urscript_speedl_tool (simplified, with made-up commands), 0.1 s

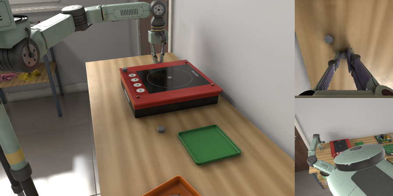R 41 421 1107, 0 100 0, -96 0 -27, 19. Base. Camera 441, -2 50 87, 100 3 0

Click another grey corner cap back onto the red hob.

speedl(in_tool([0.010, 0.002, -0.080, 0.00, 0.00, 0.00]), a=5)
rq_move(233)
set_base([0.000, 0.000, 0.00])
